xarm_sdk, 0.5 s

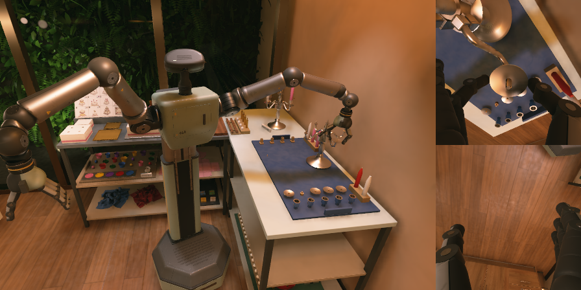R 439 -630 361, 0 0 -100, 0 100 0, 126, tips 0 -75 145, 23 74 147, 0 74 147, -23 74 147. L 377 774 249, -6 -3 -100, 90 43 -7, 55, tips 0 37 145, 23 -91 138, 0 -35 147, -23 -91 138. Base. Camera 1221 -414 914, -78 40 -48, 45 89 1
right.set_servo_cartesian([439.1, -630.2, 360.7, 180.0, -0.1, -180.0])
right.set_gripper_position(850)
right.move_thumb(0.0, -75.3, 145.1)
right.move_index(23.0, 73.6, 146.7)
right.move_middle(0.0, 73.6, 146.7)
right.move_ring(-23.0, 73.6, 146.7)
left.set_servo_cartesian([377.5, 774.3, 249.4, -176.3, 0.2, 115.8])
left.set_gripper_position(368)
left.move_thumb(0.0, 37.4, 145.0)
left.move_index(23.0, -91.1, 138.2)
left.move_middle(0.0, -34.8, 146.6)
left.move_ring(-23.0, -91.1, 137.6)
base.move(0.0, 0.0, 0.0)

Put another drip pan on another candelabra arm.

right.set_servo_cartesian([439.2, -630.3, 360.6, 179.9, -0.1, -180.0])
left.set_servo_cartesian([378.9, 765.3, 277.8, -176.5, 0.4, 116.0])
left.set_gripper_position(437)
left.move_thumb(0.0, 41.8, 145.0)
left.move_index(23.0, -101.3, 130.2)
left.move_middle(0.0, -40.0, 146.6)
left.move_ring(-23.0, -101.4, 130.2)
